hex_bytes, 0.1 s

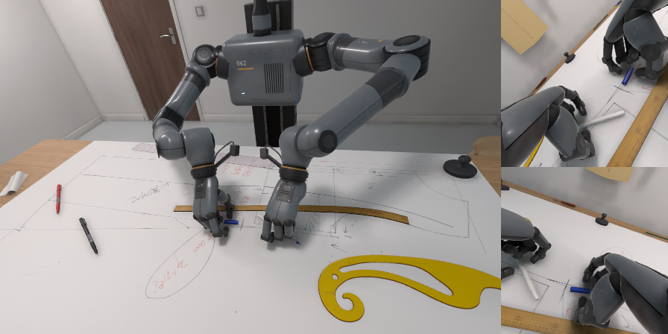R -112 475 388, 35 94 -2, -30 9 -95, 14, tips 18 25 108, 26 67 109, 6 44 74, -13 40 66. L 17 474 354, 2 100 -4, 45 3 89, 14, tips 17 -25 107, 26 -67 109, 6 -44 74, -13 -40 66. Camera 475, -7 60 79, 99 11 0

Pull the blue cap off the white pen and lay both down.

8237F0798800800800DC18008008008008008008008008008008008007F77FF793800800800DB6800800800800800800800800800800800800
